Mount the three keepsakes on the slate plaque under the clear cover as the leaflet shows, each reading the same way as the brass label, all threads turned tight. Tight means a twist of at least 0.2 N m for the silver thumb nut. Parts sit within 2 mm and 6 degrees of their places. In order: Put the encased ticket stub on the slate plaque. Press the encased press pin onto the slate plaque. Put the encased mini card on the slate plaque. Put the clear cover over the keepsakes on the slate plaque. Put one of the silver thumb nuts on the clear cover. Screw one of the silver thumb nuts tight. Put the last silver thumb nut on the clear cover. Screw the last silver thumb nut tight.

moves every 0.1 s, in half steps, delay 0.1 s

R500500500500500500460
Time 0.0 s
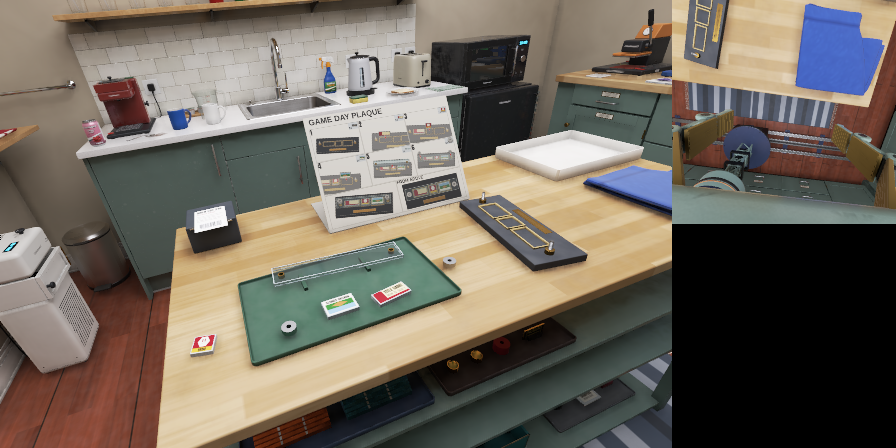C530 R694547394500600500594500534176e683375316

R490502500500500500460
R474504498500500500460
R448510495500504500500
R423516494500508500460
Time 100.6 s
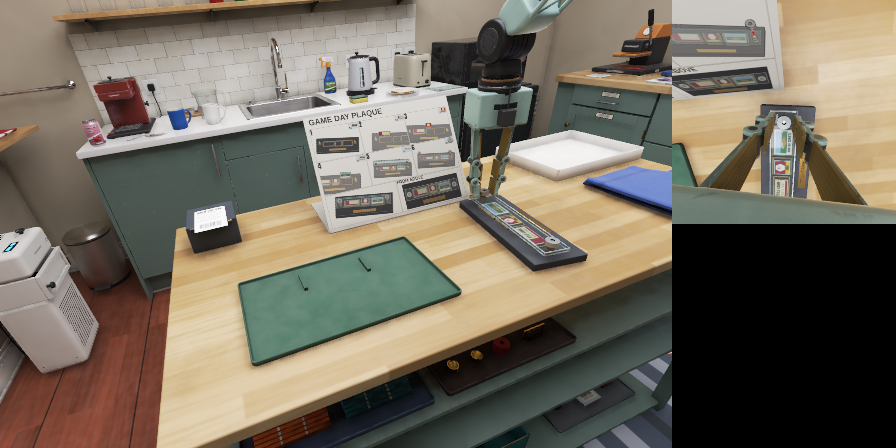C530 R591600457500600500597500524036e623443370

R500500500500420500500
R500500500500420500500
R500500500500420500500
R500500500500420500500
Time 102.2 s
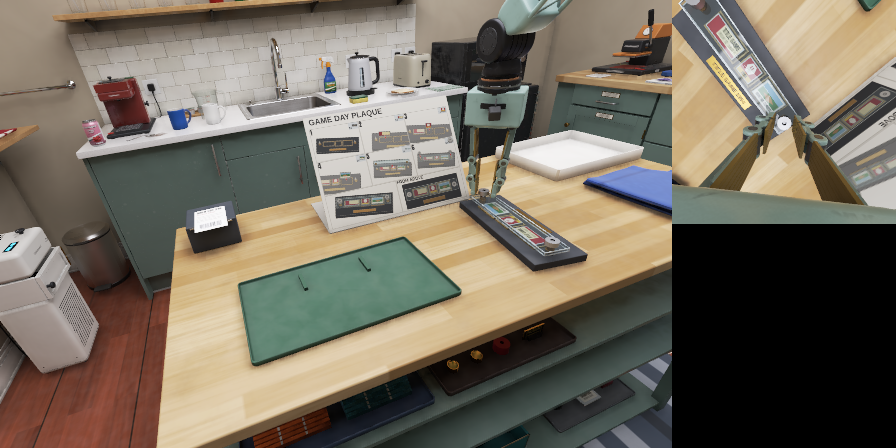C530 R591600457500600500408500539036e622443370

R500500500500426500500
R500500500500454500500
hold
hold
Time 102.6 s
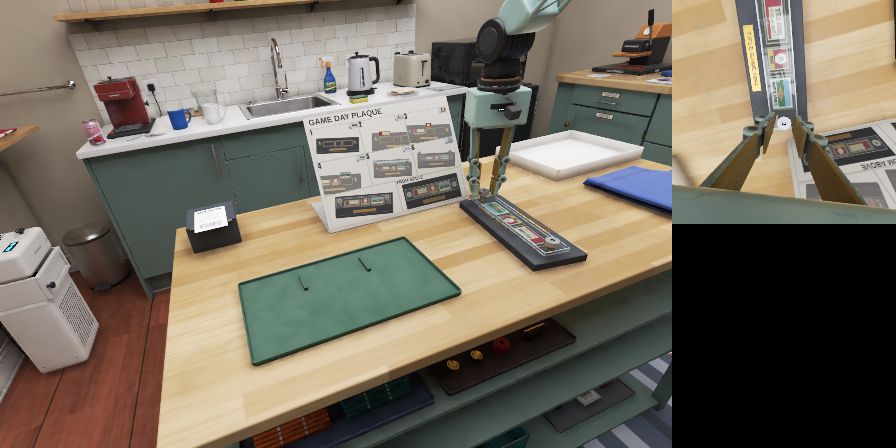C530 R591600457500600500400500503036e622443370

hold
R500500500500504500479
R500500500500514500500
R500500500500540500500
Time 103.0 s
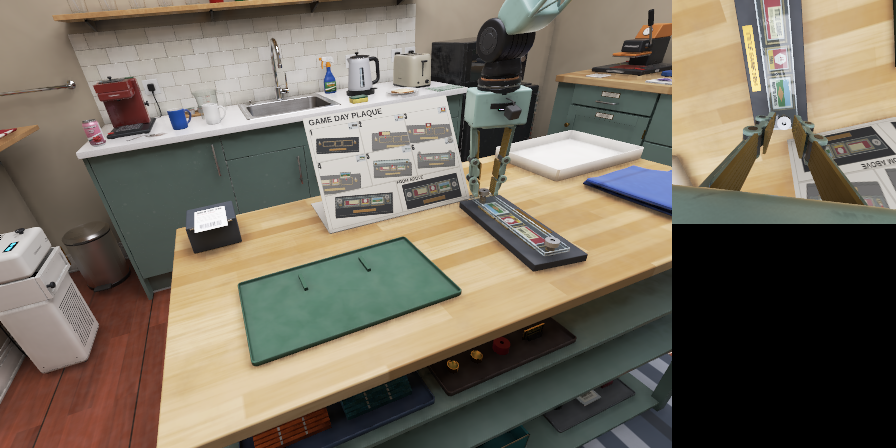C530 R591600457500600500400500508030e622443370

R500500500500568500500
R500500500500580500500
R502500500500580500500
R502500500500580500500
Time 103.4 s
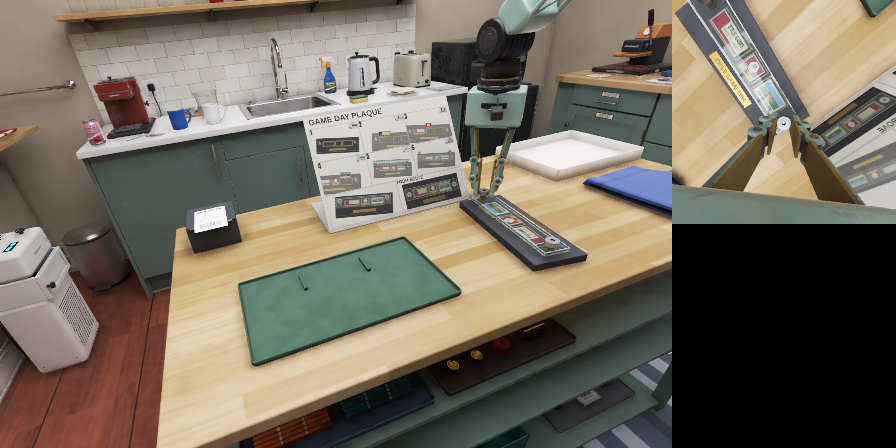C530 R591600457500600500420500560025e622443370

R500500500500580500500
R500500500500580500500
R500500500500580500500
R500500500500580500500
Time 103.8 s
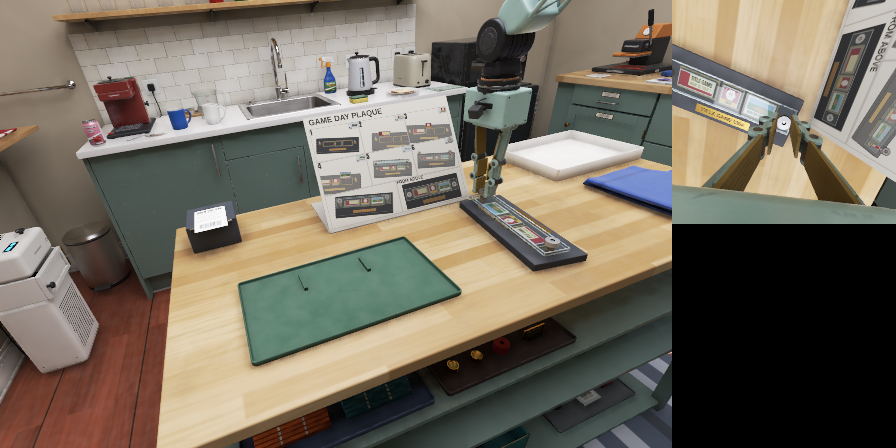C530 R591600457500600500471500596024e623443370

R500500500500580500500
R500500500500580500500
R500500500500580500500
R500500498500580500500
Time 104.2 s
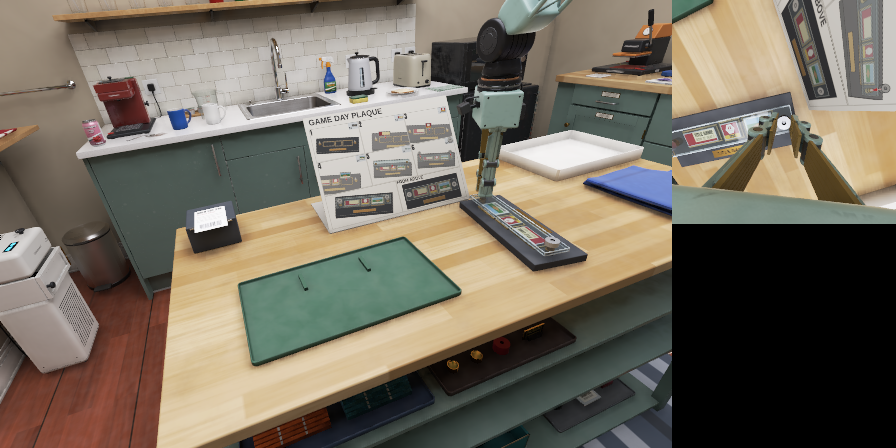C530 R591600457500600500532500595024e623443370

R500500498500580500500
R500500500500580500500
R500500500500580500500
R500500498500580500500
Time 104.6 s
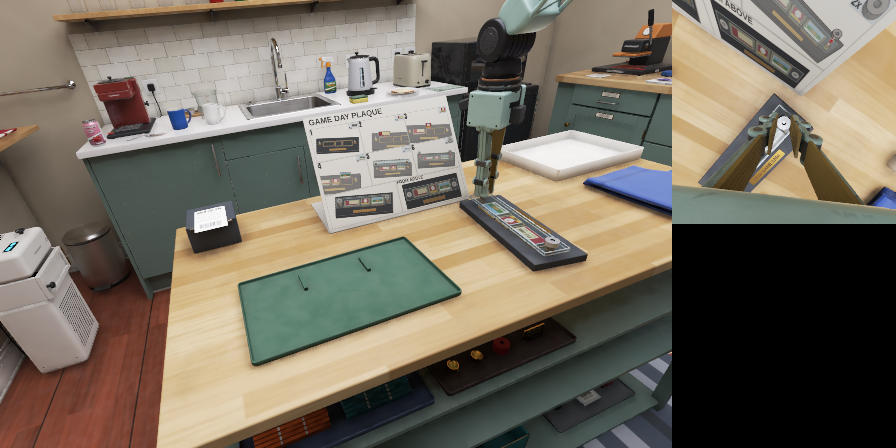C530 R591600457500600500581500558024e623443370

R500500498500580500500
R500500498500580500500
R500500500500580500500
R500500500498580500500
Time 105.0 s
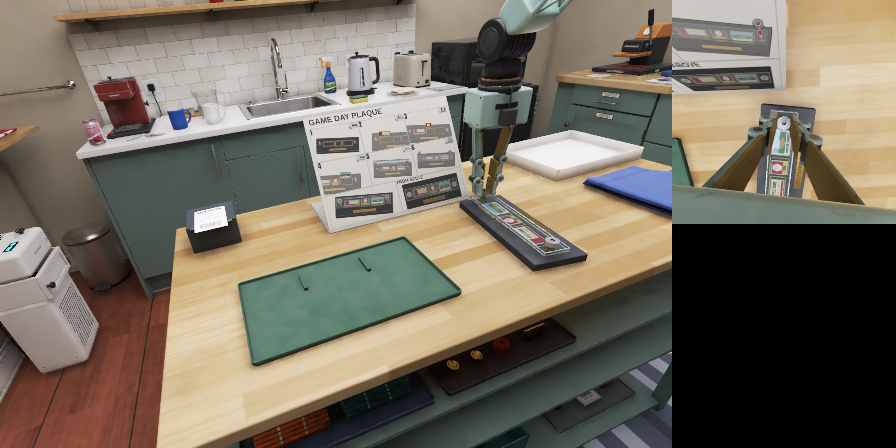C530 R591600457500600500600500499024e623443370

R500500500500580500500
R500500498500580500500
R500500498500580500500
R500500500500580500500
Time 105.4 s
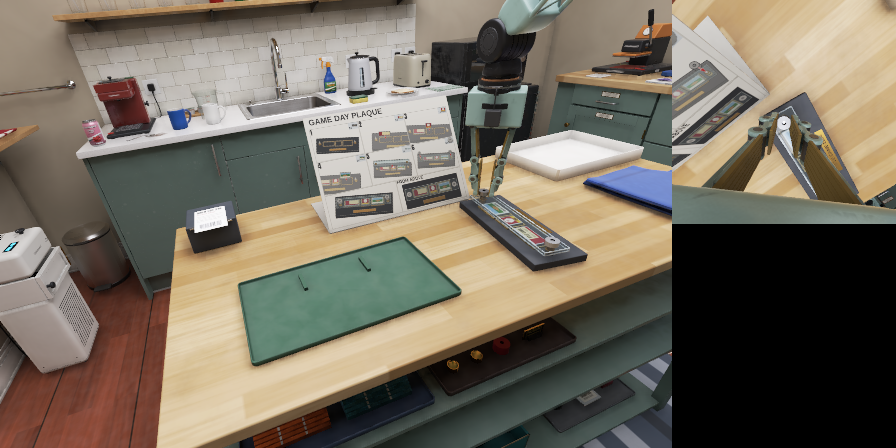C530 R591600457500600500581500441024e622443370

R500500500500580500500
R500500500500580502500
R500500500500580502500
R500500500500580500500
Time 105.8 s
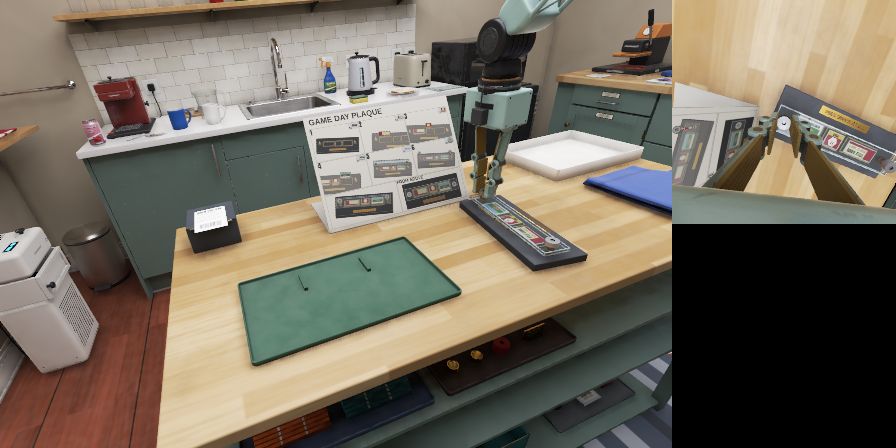C530 R591600457500600500531500405024e623443370

R500500500500580500500
R500500500500580500500
R500500500500580500500
R500500500500580500500
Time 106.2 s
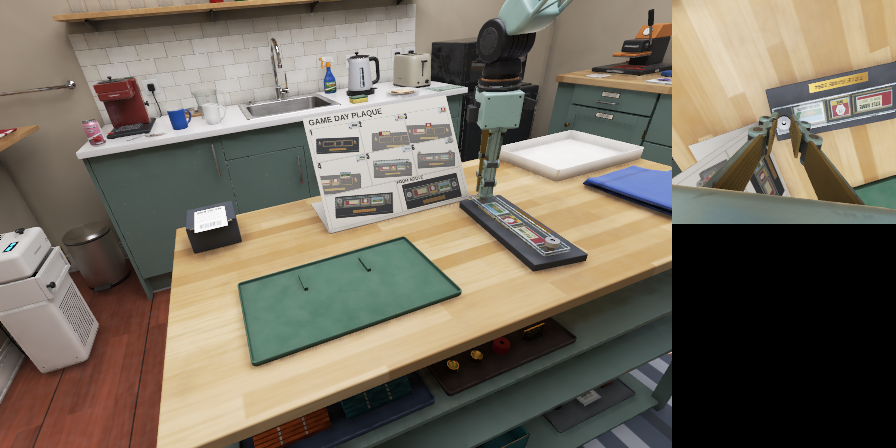C530 R591600457500600500469500405024e623443370

R500500500500580500500
R500500500500580500500
R500500500500574500500
R500500500500544500500
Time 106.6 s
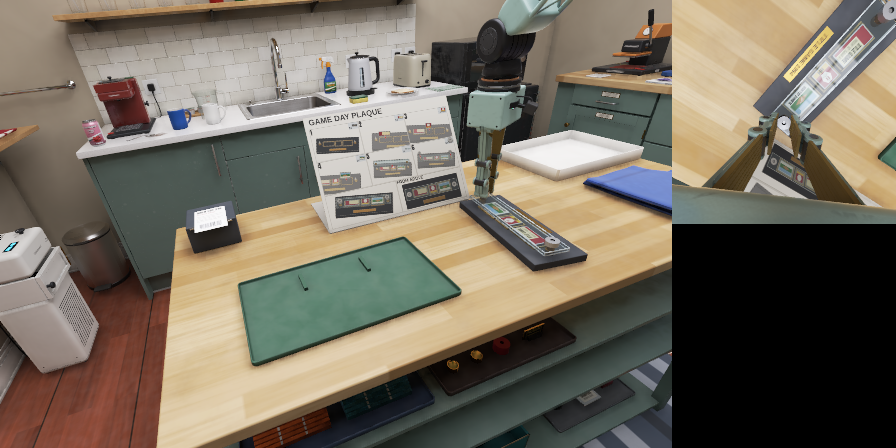C530 R591600457500600500421500439024e623443370

R500500500500514500500
hold
hold
R500500500500496500511
